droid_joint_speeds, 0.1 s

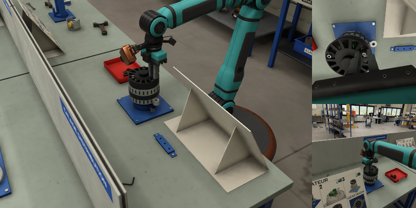R joints -17 -18 114 0 84 -7, 454 117 186, 0 0 -100, -39 92 0, 17. Base. Camera 765 1186 894, -23 -76 -61, -96 29 -1

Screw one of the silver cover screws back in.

[0.00, 0.01, 0.00, 0.00, 0.00, -2.06, 0.84, 0.000, 0.000, 0.00]
